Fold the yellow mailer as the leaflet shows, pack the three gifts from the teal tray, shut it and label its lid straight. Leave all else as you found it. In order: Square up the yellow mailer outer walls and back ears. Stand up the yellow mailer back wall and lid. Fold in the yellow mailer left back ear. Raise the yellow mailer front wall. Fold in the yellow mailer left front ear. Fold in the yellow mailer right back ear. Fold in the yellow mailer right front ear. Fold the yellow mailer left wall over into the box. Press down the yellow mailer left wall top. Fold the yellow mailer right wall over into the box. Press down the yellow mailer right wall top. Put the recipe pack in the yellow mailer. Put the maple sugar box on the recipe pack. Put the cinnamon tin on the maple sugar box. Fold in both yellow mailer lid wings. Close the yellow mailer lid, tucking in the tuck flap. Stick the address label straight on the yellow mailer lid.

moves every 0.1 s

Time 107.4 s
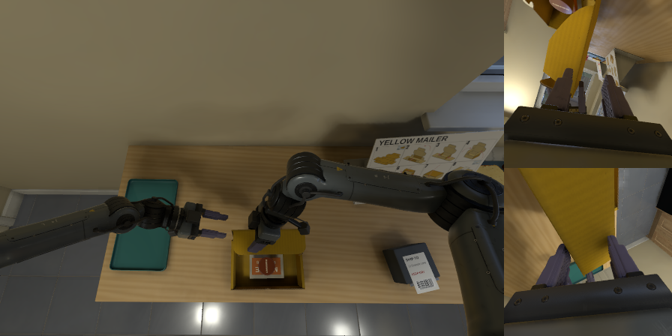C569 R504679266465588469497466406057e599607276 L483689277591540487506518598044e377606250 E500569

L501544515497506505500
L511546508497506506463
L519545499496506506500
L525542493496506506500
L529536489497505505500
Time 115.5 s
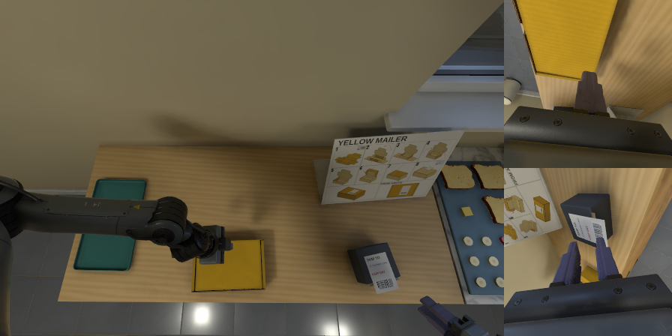C569 R625694224466571562509568428026e650575205 L486693262531595500498500600000e394600272 E500569

hold
R500507499507498501500
R499513498513497503500
R495513497514497504500e489551496
R495510499512497503500e489539487
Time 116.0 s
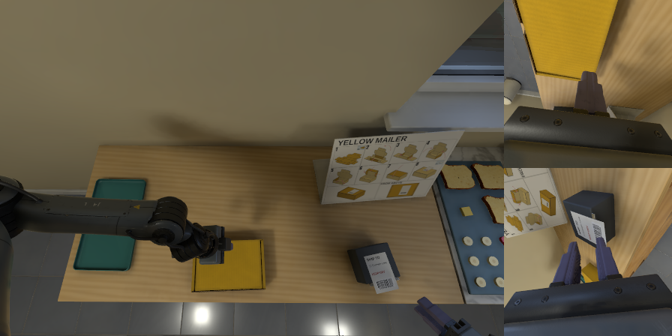C569 R624699223462559571509579439026e647591205 L485693262531595500498500600000e394600272 E500569

R496509498511497503500e489529479
R496509499510498503500e488526471
R497509498510498503500e485523466
R498509498511498502500e481525463
R498510499512498502500e475530462
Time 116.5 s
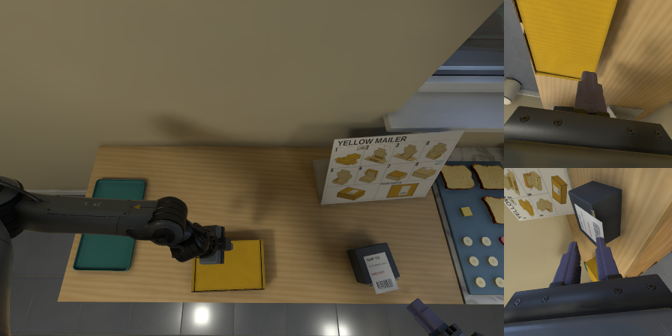C569 R622704222455542579507590456026e639606189 L486693262531595500498500600000e394600272 E500569

R497510502513497503500e465536462
R497510502513497503500e454541464
R497508503511498502500e451544473
R498509500509498501500e451540486
R499509501507498501500e459533496
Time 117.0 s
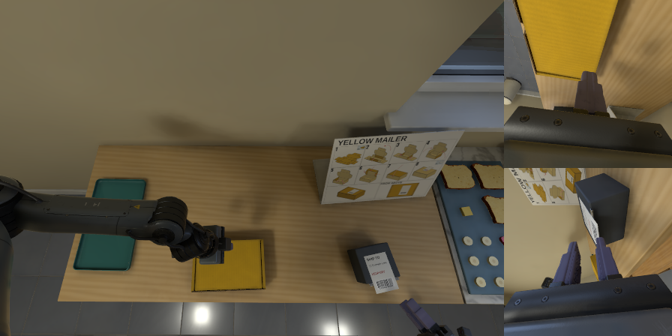C569 R621709223449522583505597477026e615627173 L486693262531595500498500600000e394600272 E500569

R497509500508498502500e467527504
R495509504513497503500
R490509509515497503500
R486508519512497502500e492513520
R485507524507498501500e500504510
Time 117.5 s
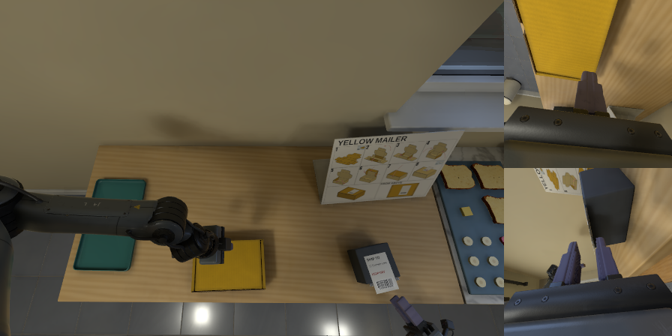C569 R616714226445502584500600498026e603640180 L485693262531595500498500600000e394600272 E500569

R487504522e503499501
R489502516e503497497
R495500508e502498498
R499500503e501499500
Re501500500
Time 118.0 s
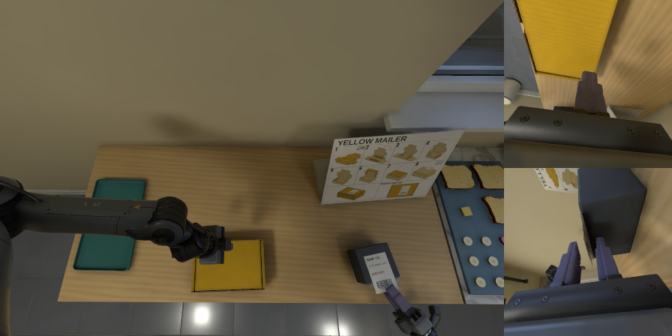C569 R611715233444500583500600500026e603639180 L486693262531595500498500600000e394600272 E500569

R500500500
R500500500500500500474
hold
hold
hold
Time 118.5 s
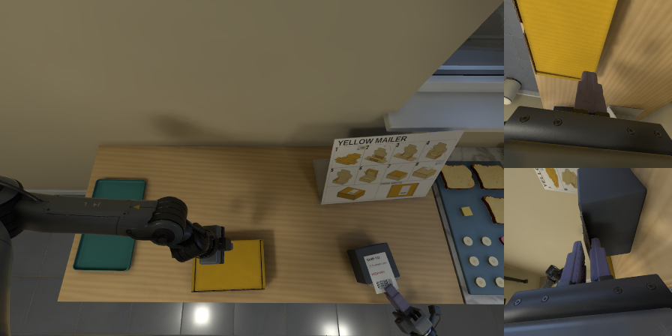C569 R611715233444500583500600500013e603639180 L486693262531595500498500600000e394600272 E500569

hold
hold
hold
hold
R487486497
R472472494
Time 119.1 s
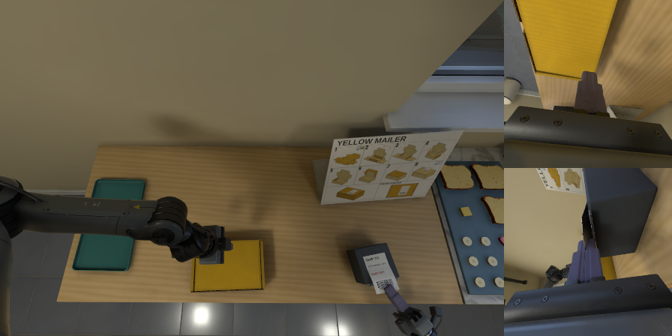C569 R609711233445501584501600500000e604637177 L486693262531595500498500600000e393600272 E500569

R453472494e527467473
R448480497e531471489
R449486500501501500500e525478499
R447491499500502500500
R446494499499502500500
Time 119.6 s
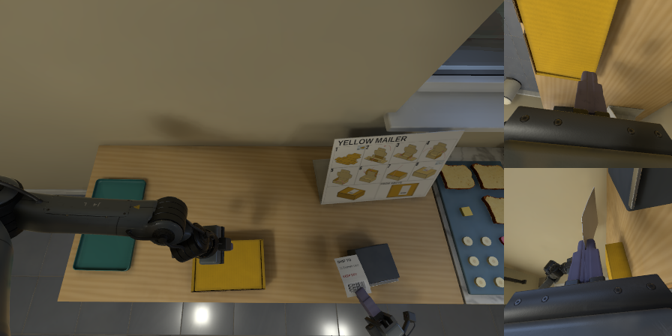C569 R580702232447500585500600499000e618624171 L486693262531595500498500600000e394600272 E500569

R448495501499502500500
R448496503500502500500
R447497503500502500500
R447499503499502500500
R448499503499502500500
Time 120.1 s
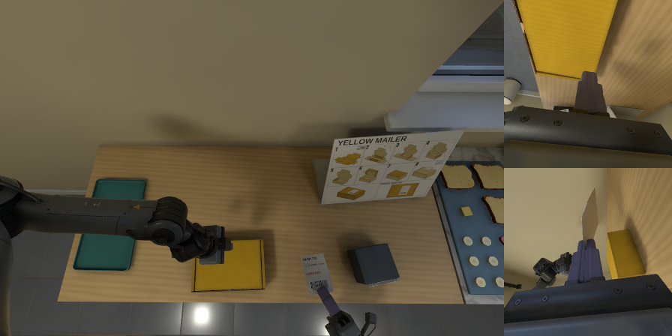C569 R552701233451501587500600498000e616627172 L486693262531595500498500600000e394600272 E500569

R448500504
R448501504500502500500
R448501504500502500500
R447501504499502500500
R449502505499502500500
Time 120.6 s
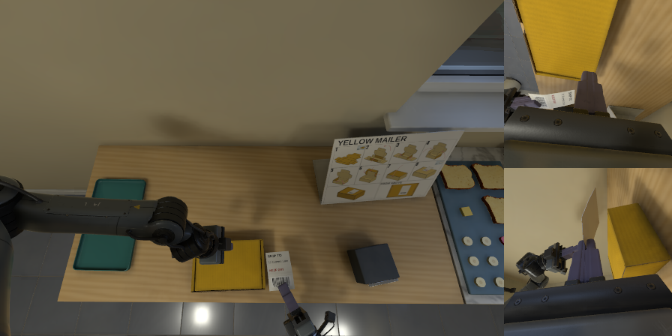C569 R523701236454502589500600498000e602636172 L486693262531595500498500600000e394600272 E500569

R448502505499502500500
R448503505499502500500
R448503506499502500500
R449505507499502500500
R452505506499502500500
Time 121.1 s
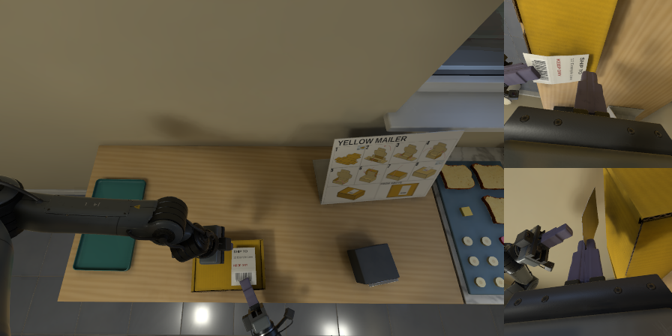C569 R497703239458503591500600497000e579644172 L486693262531595500498500600000e394600272 E500569

R470502504
hold
hold
hold
hold
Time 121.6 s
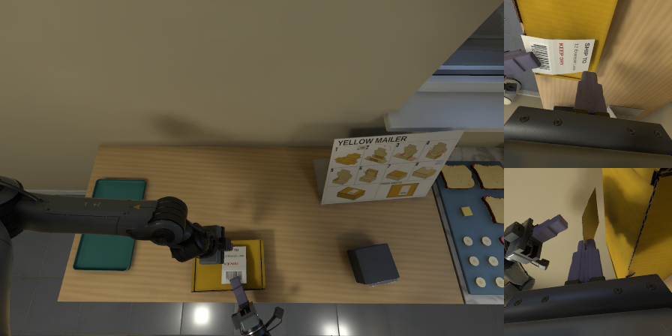C569 R489704240459503591500600496000e572646172 L486693262531595500498500600000e394600272 E500569

hold
R500507501497500500500 L506515493500499503500
R500513501494500499500 L511531487500499507500
R502515501493500499500 L510541489500499508500
R501514501494500500500 L503542496500499508500e528522503
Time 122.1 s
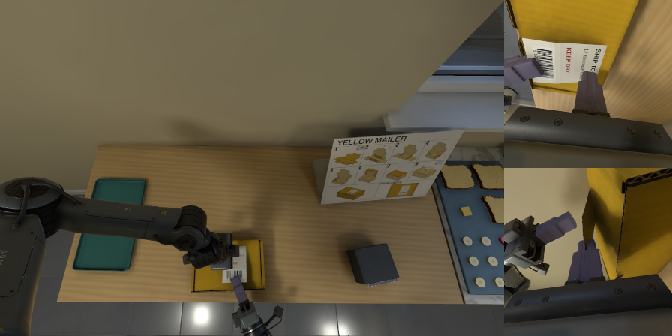C569 R490709240459511590501599488000e571646172 L489707258522598500496500600000e403608274 E500569

R499508501496500500500 L498531499e517513501
R499503500 L499517500e506508498
L499511500
R500500499500500500514 L500508500
R500499500 L500505501
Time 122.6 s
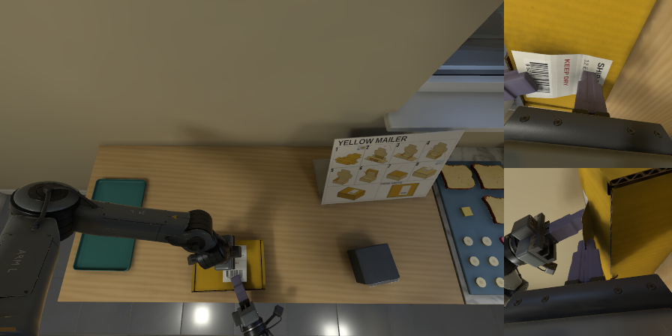C569 R489710240459513590501599486000e571646173 L489714258519598500496500600000e408613273 E500569

L500505501
hold
hold
hold
hold
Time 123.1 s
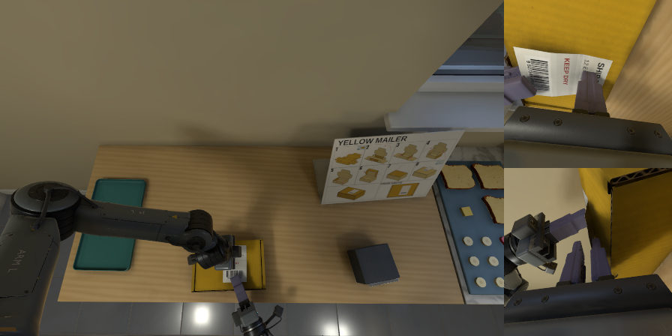C569 R489710240459513590501599486014e571646173 L489714258519598500496500600000e408613273 E500569

hold
R501500499
R503499494
R506498488
R508498484
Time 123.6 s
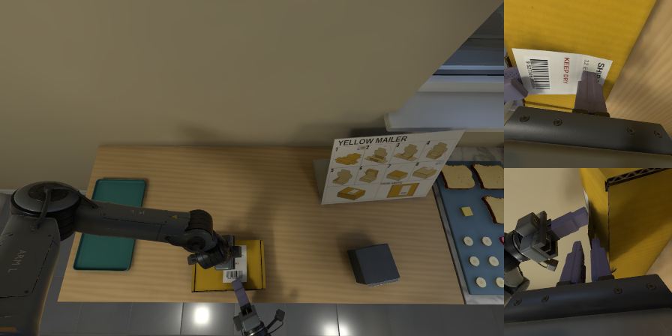C569 R490710238459513590501599486014e572645171 L489714258519598500496500600000e408613273 E500569

R509497485 L500503500501500500528
R517490479 L500494494
R526484474499500500540e529488489 L501485487
R531482481495500500540 L502484479
R532483492490499501540 L502491476
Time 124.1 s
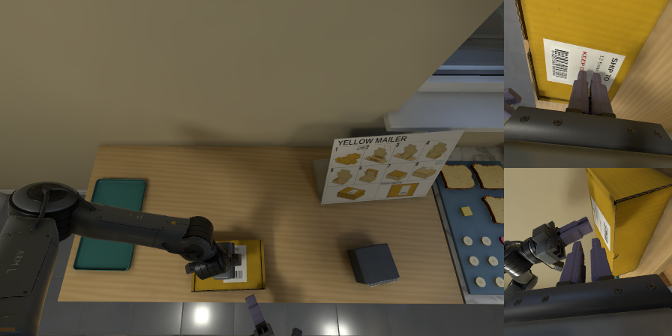C569 R503703227459518589501598480014e585640166 L489709251519598501496500600015e408613273 E500569

R532484498486499501540 L501503475
R533484502484499501540 L501511478
R531484504484499501536 L500513488e504508497
R528485505485499501500 L500510497
R517490503491499500500 L500508501
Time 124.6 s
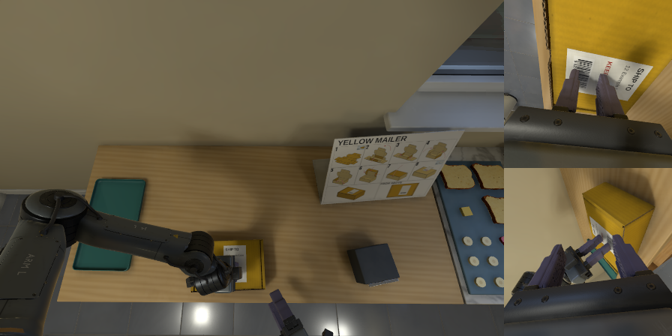C569 R518695228457541580500589455070e612627169 L489713244519598501496499600028e409617271 E500569

R505496501497500500500 L499507500
L499505499
L498501499
L495483498
L490464499499499500540
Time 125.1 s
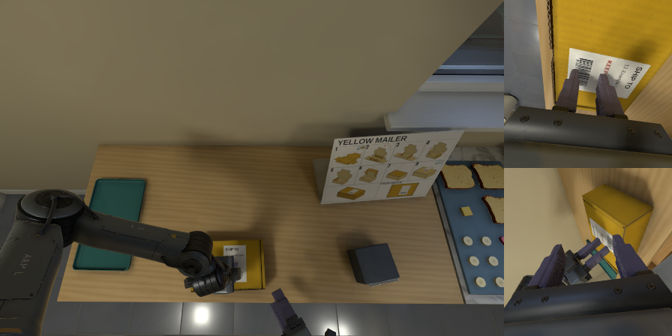C569 R520694228456543579500588452070e614626170 L488709243519598501496500600028e408616271 E500569

L477461503500499496540e464471497
L465468504500500492540e439463480
L455477505500501491540e427463459
L454484506500500490536e429463445
L453488508500500490500
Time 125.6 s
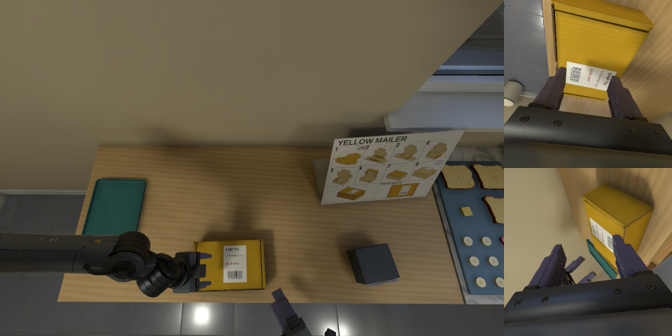C569 R520694228456543579500588452070e614626170 L467695246534594501496500600068e377598256 E500569

L451490508501500490500
L451492508501500490500
L455494507500500491500
L473497505500500494500
L491499502
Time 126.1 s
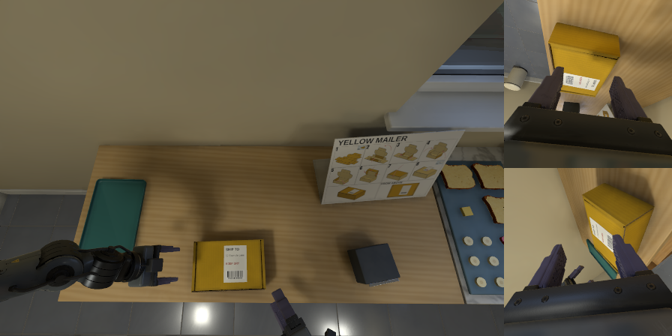C569 R520694228456543579500588452070e614626170 L446692250547588502496500600070e360582227 E500569

hold
hold
hold
hold
hold
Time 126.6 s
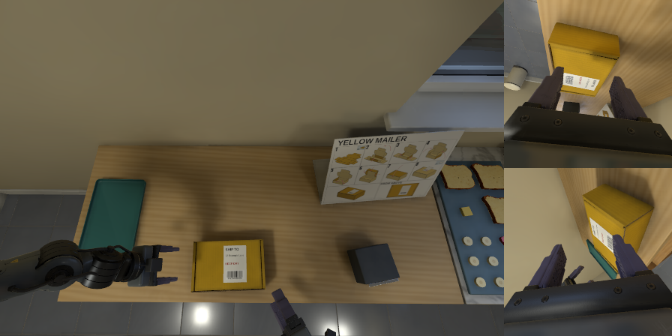C569 R520694228457543579500588452070e614626170 L446692250547588502496500600070e360582227 E500569

hold
hold
hold
hold
hold
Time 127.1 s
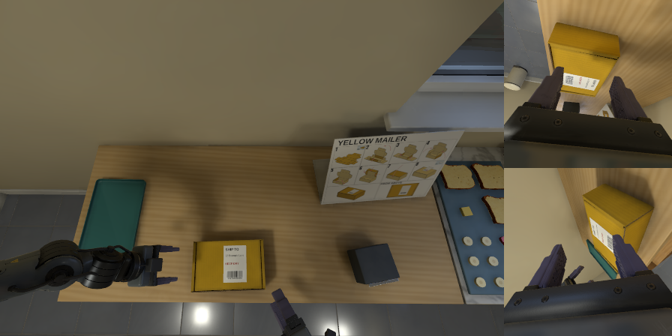C569 R520694228457543579500588452070e614626170 L446692250547588502496500600070e360582227 E500569

done
